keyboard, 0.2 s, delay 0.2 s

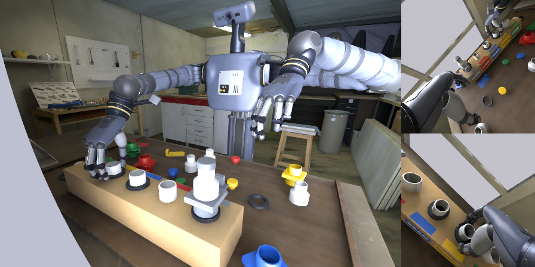R -223 224 414, 1 100 1, -36 1 -93, 49, tips 14 10 124, 24 75 126, 6 75 125, -10 42 57, -22 42 52. L 167 122 430, -1 100 0, 74 1 68, 77, tips 15 -1 124, 24 -93 126, 6 -93 125, -10 -40 66, -21 -39 59. Base. Camera 321, 0 29 96, 100 0 0

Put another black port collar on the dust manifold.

R> r12 z15 thumb 0 -6 0 index 0 9 0 middle 0 9 0 ring 0 0 2 L> a6 f49 s9 k1 q3
